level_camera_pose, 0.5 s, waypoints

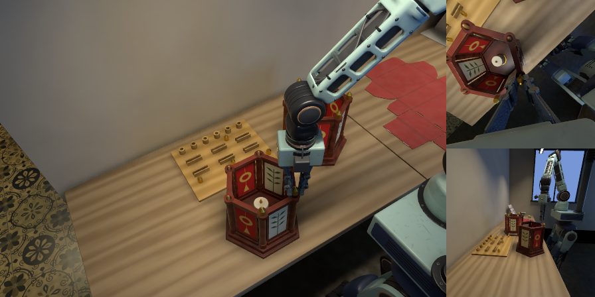R 113 726 495, 0 100 0, 100 0 -4, 16. Base. Camera 984, -7 75 66, 100 10 0
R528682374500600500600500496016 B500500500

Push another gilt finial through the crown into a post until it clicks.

R528683374500600500600500497000
